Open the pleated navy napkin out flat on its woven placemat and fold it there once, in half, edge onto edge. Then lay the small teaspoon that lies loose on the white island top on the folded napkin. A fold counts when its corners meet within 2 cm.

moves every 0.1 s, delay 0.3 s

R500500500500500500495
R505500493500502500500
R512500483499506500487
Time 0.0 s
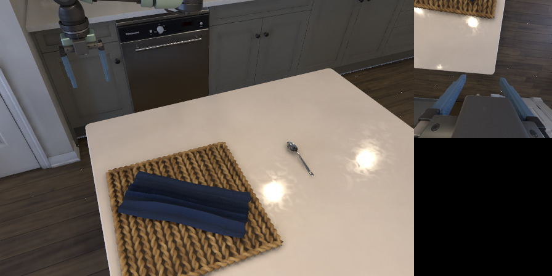C543 R422620432500600500407500462080e492567458

R520500473498509500500
R526500465498511500492
R529500461498513500500e509500502
R530501459497514500491e506498501
R530501459497514500500e504499501
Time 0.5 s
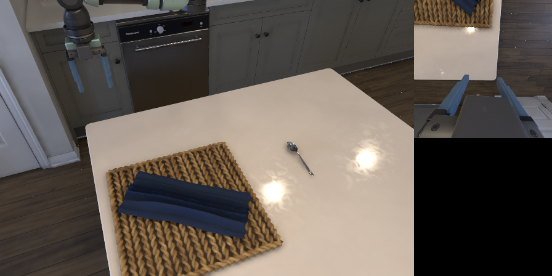C543 R429620423500600498404500472060e495567458

R531500459497514499492
R530500459497514499500
R529500459497514500492
R528500461497513500500
R527501463497513499497
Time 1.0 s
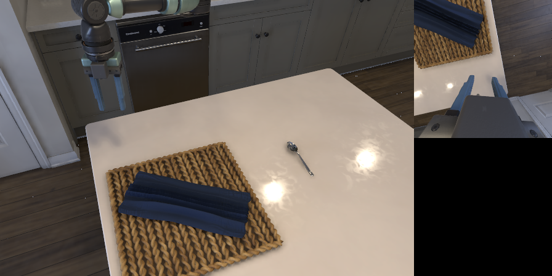C543 R446620400499600494400499498041e497568459

R522501469498511499500
R516500477498508500500
R508499486498505500500
R503500494
hold
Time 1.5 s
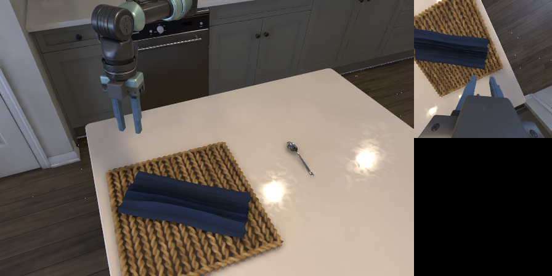C543 R460621381498600491402499520030e489568457

hold
hold
R500502500
R500507500e500505500
R500515500e499513500
R499521500e500520500
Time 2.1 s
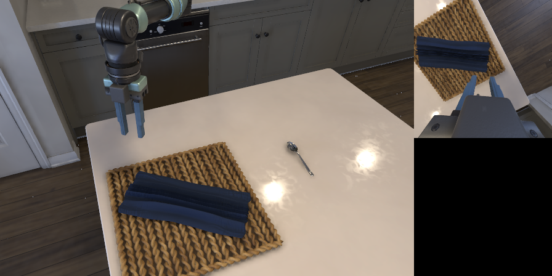C543 R461621378497599490403500523030e485568456

R499525500e502523500
R500524500e502523500
R501520500e500520500
R500520500e500520500
R500518500e500518500
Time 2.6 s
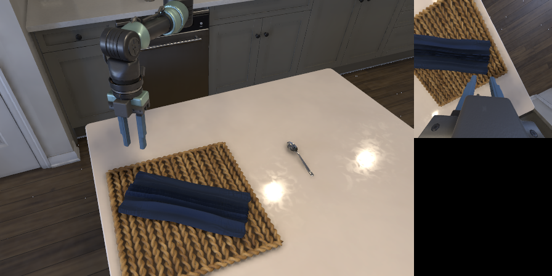C543 R461632378498599490403500523030e485576456

R500518501e500518500
R500521500e500521500
R500521500e499521500
R500518500e498519500
R500511500e498515500
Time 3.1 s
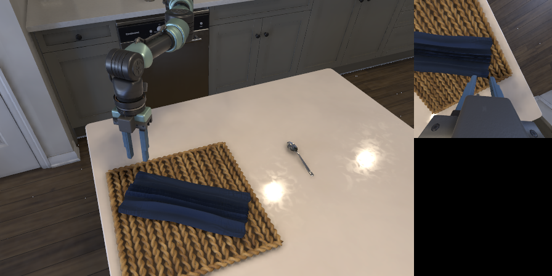C543 R461644379498599490403500523030e485590456

R500504500
hold
hold
hold
R500501500
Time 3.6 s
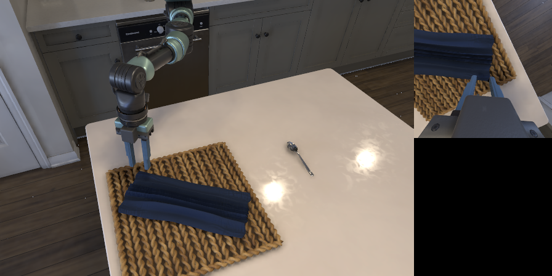C543 R461649378497599490403500523030e485596456

R500503500
R501512500
R501521500
R501523500
R501520500
R501517500
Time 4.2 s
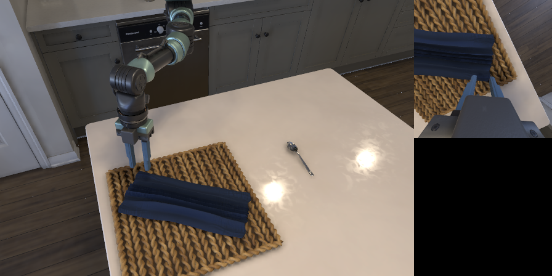C543 R462653378498599490403500523030e486599456

R500514500
R500508500
hold
R500502500
hold
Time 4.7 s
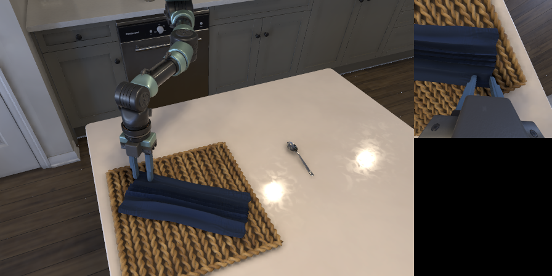C543 R462662378498599490403500523030e488603456

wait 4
R500502500501500500490
R500503499501500500490
R499502498500500500490
R499502498500500500490
R500502499500500500492
R500502500500500500495
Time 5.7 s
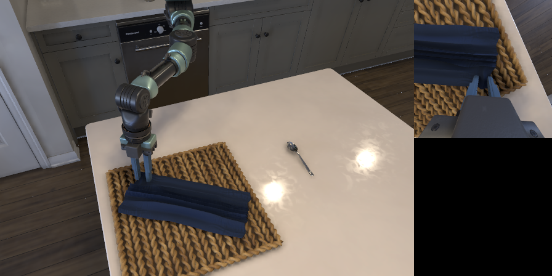C543 R462662378497599490403500523021e487603456

hold
hold
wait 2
R503498509501503499497
R506494520503507498500
R509494524506508498500
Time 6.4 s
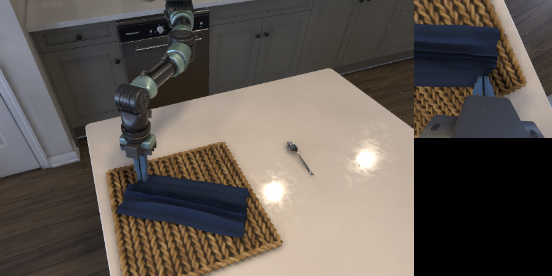C543 R462662378497599490403500523003e486603456

R510497525508508498500
R512499527506510499500
R515500530503512500500
R518500531501512500500e541501515
R520501529501512500500e537500516
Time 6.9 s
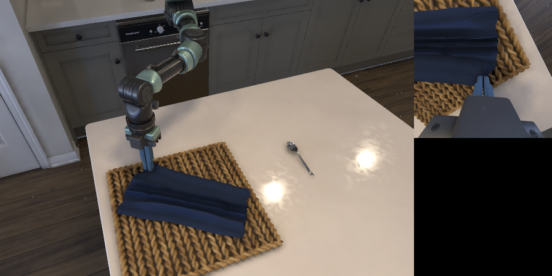C543 R465660388500600498406501534002e496603458

R522501526501512500500e533502517
R524501525500512500500e533503520
R526501523501512500500e530504521
R528500521501512500500e527501521
R529501518501512500500
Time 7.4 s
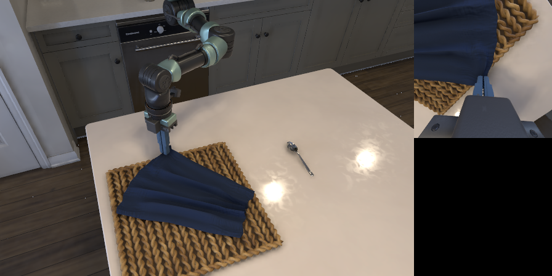C543 R476660404500600500416500555002e517604466

R529500516501512500500
R526500512500510500500
R520500508500507500500
R511500504
hold
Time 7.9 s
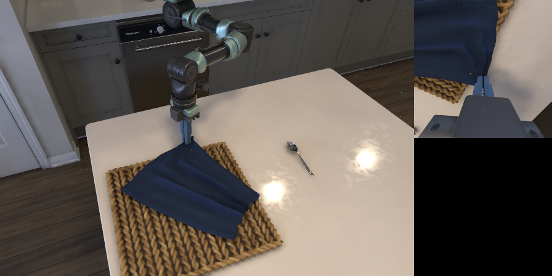C543 R491660415500600500431500573002e532605477

R500500500
R500500500500501500500
hold
R500500500500500500500
R501500501
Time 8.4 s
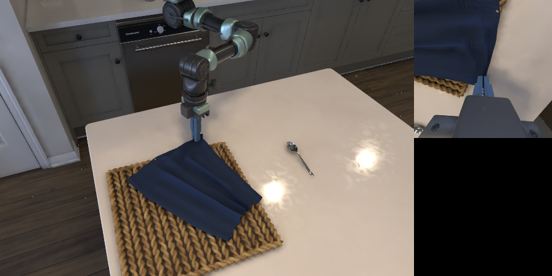C543 R497660417500600500436500577002e536606481

R508502508500504500500
R516505516500508500500e514500517
R521505520500510500500
R525504520500511500500
R526503517500511500500
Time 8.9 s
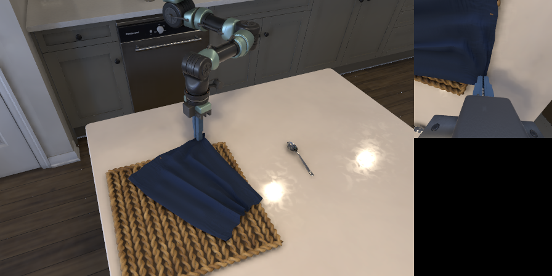C543 R501662421500600500441500581002e539606485

R526503514501510500500
R525502512501509500500
R524502509500508500500
R522501507500507499500e507497515
R518501506500506499500
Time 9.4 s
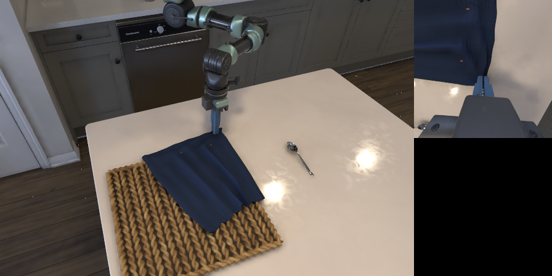C543 R513663429500600500457500590002e545608495

R510501503500504500500
hold
hold
hold
hold
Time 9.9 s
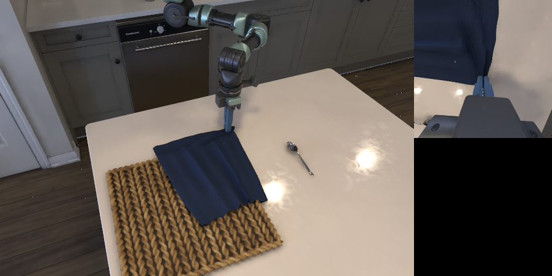C543 R522664432500600500467500594002e549608502

R500499500500500500528
hold
R500500500
hold
R500498500
R500488500
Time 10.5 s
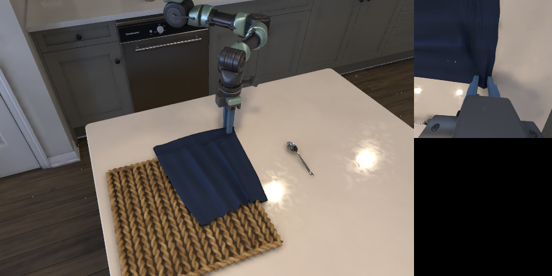C543 R522664432500600500467500594027e549608502

R500475500
R499466499
R497464494500498500505e496474494
R490477479499494501500e490478482
R483491464499490502508e483491469
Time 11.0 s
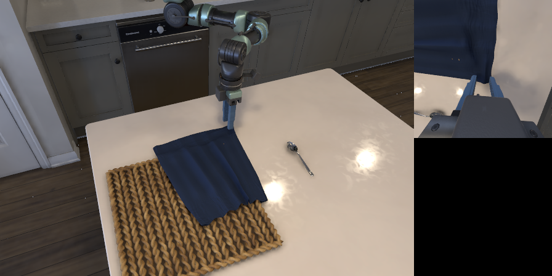C543 R522656432500600500467500594030e549605502

R479500456498487503500e479499464
R478503455498487503505e476500465
R479503455498487503500
R479502454497486502505
R478503454497486502500
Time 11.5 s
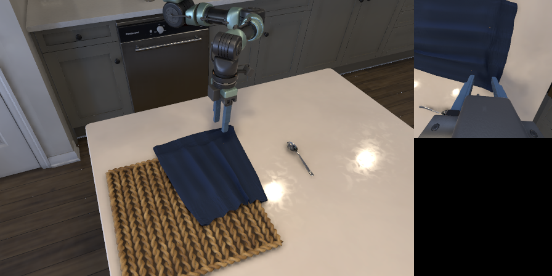C543 R513648413496600498450500586045e538597485

R478503455497487503504
R480503457497488502500
R482503461498489502500
R487502468498491501500
R491502478498494501500
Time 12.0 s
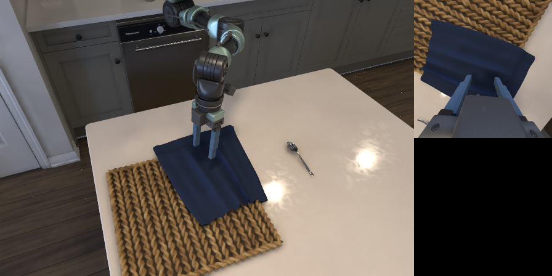C543 R502649391492599493431500573054e523598470

R496501489
R499500496499499500503
hold
hold
hold
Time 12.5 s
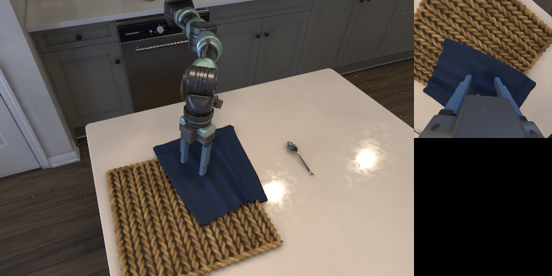C543 R496650378491599490423499564054e502597460

hold
R499502499498497501495
R498504497495493502500
R498505496492489503493e534506515
R496505496489487505500e538506517
R495506496488485506493
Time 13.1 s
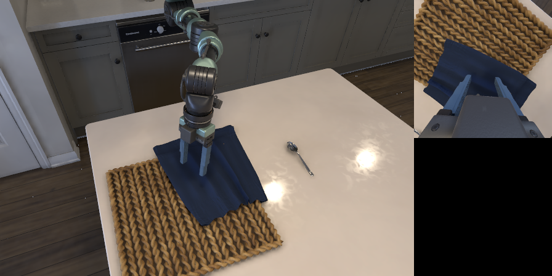C543 R496650378491599488422500562052e504598460

R495507494487483506500
R495507494486483506493
R495506495486484506500
R495505496489486505493
R496505496491488504500
